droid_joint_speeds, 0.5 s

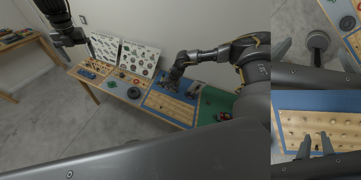R joints 95 45 -123 102 -60 -3 -11, 490 -357 129, 0 0 -100, -40 -92 0, 24. L joints 129 16 -117 88 -78 38 157, 550 169 460, 0 0 -100, 0 -100 0, 110. Torso joints 907. Base. Camera 121 -14 727, 57 -11 -81, -20 -98 0

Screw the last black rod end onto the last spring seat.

[-0.23, -0.08, -0.02, 0.36, 0.07, -0.39, -1.61, 0.78, -0.01, 0.01, 0.00, 0.01, 0.01, -0.01, 0.01, 0.00, 0.005, 0.000, 0.000, 0.000]
